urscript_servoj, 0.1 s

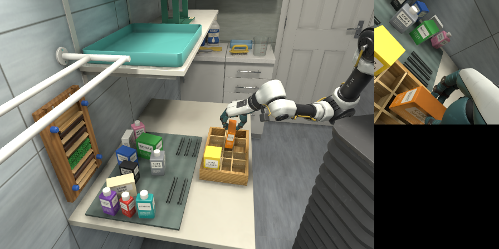R joints -16 25 129 -11 -80 30, 349 -388 143, 1 -29 -96, 92 -36 12, 26, tips 15 27 124, 23 67 125, 6 68 125, -10 43 56, -22 42 51. Torso joints 437. Base. Camera 657 422 696, -13 -83 -54, -99 17 -2
servoj([-0.2788, 0.4418, 2.2436, -0.1984, -1.4030, 0.5227])
rq_move(187)
set_thumb([0.015, 0.027, 0.124])
set_index([0.023, 0.067, 0.125])
set_middle([0.006, 0.068, 0.125])
set_ring([-0.010, 0.043, 0.056])
set_little([-0.022, 0.042, 0.051])
set_torso([0.437])
set_base([0.000, 0.000, 0.0000])

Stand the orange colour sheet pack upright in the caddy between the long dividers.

servoj([-0.3025, 0.4029, 2.2286, -0.2669, -1.3370, 0.5095])
rq_move(226)
set_thumb([0.015, 0.042, 0.120])
set_index([0.023, 0.059, 0.123])
set_middle([0.006, 0.060, 0.122])
set_ring([-0.011, 0.043, 0.055])
set_little([-0.022, 0.042, 0.050])
